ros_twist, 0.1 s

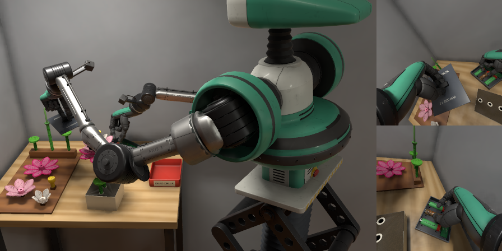R 653 9 69, 1 33 -94, 100 -4 0, 8, tips 15 30 124, 16 63 125, 6 44 75, -10 40 66, -21 39 59. L 657 204 240, 1 -18 -98, -97 22 -5, 10, tips 15 -32 125, 24 -56 126, 6 -57 126, -10 -43 57, -22 -41 52. Base. Camera -361 885 800, 54 -70 -46, -80 -61 -2

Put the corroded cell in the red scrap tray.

right_twist: {linear: {x: 0.000, y: 0.000, z: 0.000}, angular: {x: 0.00, y: 0.00, z: 0.00}}
right_gripper: {position: 0.008}
right_thumb: {thumb_x: 0.000, thumb_y: 0.000, thumb_z: 0.000}
right_index: {index_x: 0.000, index_y: 0.000, index_z: 0.000}
right_middle: {middle_x: 0.000, middle_y: 0.000, middle_z: 0.000}
right_ring: {ring_x: 0.000, ring_y: 0.000, ring_z: 0.000}
right_little: {little_x: 0.000, little_y: 0.000, little_z: 0.000}
left_twist: {linear: {x: 0.000, y: 0.000, z: 0.000}, angular: {x: 0.00, y: 0.00, z: 0.00}}
left_gripper: {position: 0.000}
left_thumb: {thumb_x: 0.000, thumb_y: 0.000, thumb_z: 0.000}
left_index: {index_x: 0.000, index_y: 0.000, index_z: 0.000}
left_middle: {middle_x: 0.000, middle_y: 0.000, middle_z: 0.000}
left_ring: {ring_x: 0.000, ring_y: 0.000, ring_z: 0.000}
left_little: {little_x: 0.000, little_y: 0.000, little_z: 0.000}
cmd_vel: {linear: {x: 0.000, y: 0.000}, angular: {z: 0.00}}
